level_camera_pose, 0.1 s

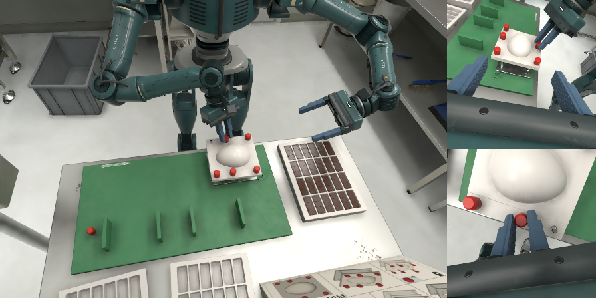R 50 657 487, 24 92 -30, -77 -1 -64, 18. L 278 553 465, -91 38 -19, -21 -2 98, 90. Base. Camera 759, 5 83 55, 100 -6 0
R512664372524592470423499436018 L570638366409538481479498598090 B500500500

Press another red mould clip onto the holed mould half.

R512664372523593470423499436029
